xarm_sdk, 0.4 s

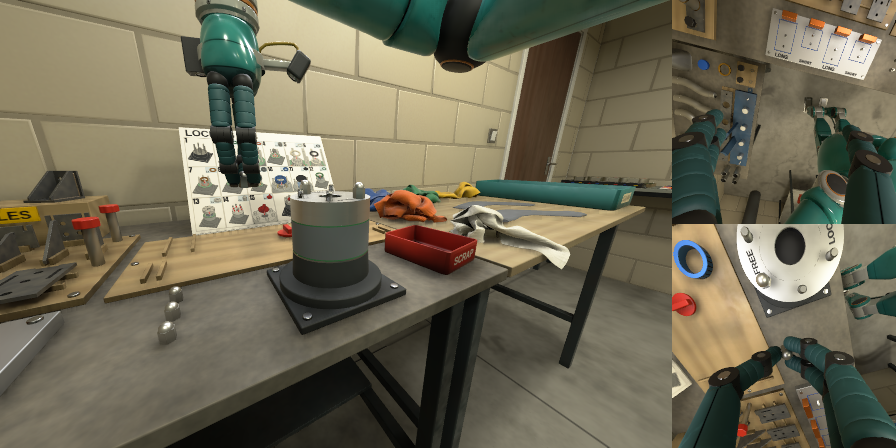R 462 -154 1011, 0 0 -100, -89 45 0, 1, tips 0 -10 146, 12 8 147, -12 8 147. L 339 403 1263, 0 0 -100, 0 -100 0, 126, tips 0 75 145, 12 -74 147, -12 -74 147. Base. Head -40 15. Camera 175 -60 1020, 74 -62 -26, -64 -77 0
right.set_servo_cartesian([461.8, -154.4, 1011.0, -179.8, 0.1, -116.5])
right.set_gripper_position(7)
right.move_thumb(0.0, -10.3, 145.6)
right.move_index(11.5, 7.8, 147.1)
right.move_middle(-11.5, 8.0, 147.0)
left.set_servo_cartesian([339.1, 403.0, 1262.5, -180.0, -0.2, 0.0])
left.set_gripper_position(850)
left.move_thumb(0.0, 75.1, 145.4)
left.move_index(11.5, -74.0, 146.6)
left.move_middle(-11.5, -74.0, 146.6)
base.move(0.0, 0.0, 0.0)
head.move(-40.0, 15.0)

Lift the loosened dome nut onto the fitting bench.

right.set_servo_cartesian([483.2, -124.8, 945.5, -180.2, 0.2, -162.4])
right.set_gripper_position(0)
right.move_thumb(0.0, -3.8, 142.9)
right.move_index(11.5, 2.5, 144.8)
right.move_middle(-11.5, 3.8, 145.6)
left.set_servo_cartesian([339.0, 402.8, 1262.9, -180.0, -0.2, 0.0])
base.move(0.0, -0.1, 0.0)
